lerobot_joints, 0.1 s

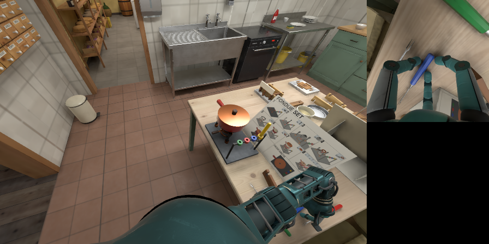R joints 59 48 40 -40 -85 -92, 297 -499 817, 0 0 -100, 82 58 0, 36, tips 0 -26 152, 23 13 153, -23 13 153. Torso joints 665. Base. Head 9 49. Camera 107 11 1558, 65 10 -75, 15 -99 0
{"j1.pos": 59.0, "j2.pos": 47.5, "j3.pos": 39.8, "j4.pos": -40.1, "j5.pos": -85.5, "j6.pos": -91.6, "grip.pos": 24, "thumb_x.pos": 0.0, "thumb_y.pos": -26.1, "thumb_z.pos": 152.4, "index_x.pos": 22.7, "index_y.pos": 13.1, "index_z.pos": 152.7, "middle_x.pos": -22.8, "middle_y.pos": 13.2, "middle_z.pos": 152.7, "t1.pos": 665.3, "forward.pos": 0.0, "left.pos": 0.0, "turn_left.pos": 0.0, "pan.pos": 8.6, "tilt.pos": 48.7}

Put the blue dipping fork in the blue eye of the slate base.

{"j1.pos": 59.0, "j2.pos": 47.9, "j3.pos": 38.2, "j4.pos": -40.2, "j5.pos": -84.5, "j6.pos": -90.8, "grip.pos": 24, "thumb_x.pos": 0.0, "thumb_y.pos": -26.8, "thumb_z.pos": 152.2, "index_x.pos": 22.5, "index_y.pos": 13.2, "index_z.pos": 152.8, "middle_x.pos": -23.2, "middle_y.pos": 12.9, "middle_z.pos": 152.6, "t1.pos": 665.3, "forward.pos": 0.0, "left.pos": 0.0, "turn_left.pos": 0.0, "pan.pos": 8.6, "tilt.pos": 48.7}
